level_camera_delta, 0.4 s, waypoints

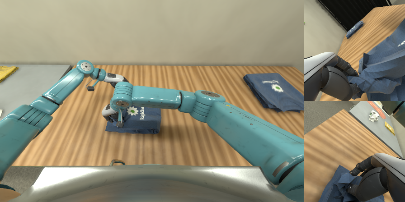R -174 473 213, 12 99 -3, -97 13 21, 0, tips 16 42 123, 26 56 125, 4 57 124. L -172 472 415, 21 98 5, -95 22 -24, 0, tips 16 -43 121, 21 -59 124, 4 -59 124. Base. Head 0 55. Camera 584, 0 82 57, 100 0 0

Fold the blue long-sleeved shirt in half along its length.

R484539500500497499500t503526487i494482492m501492496 L485537501500500500499t503479490i499518492m500508497 B500500500 E499500
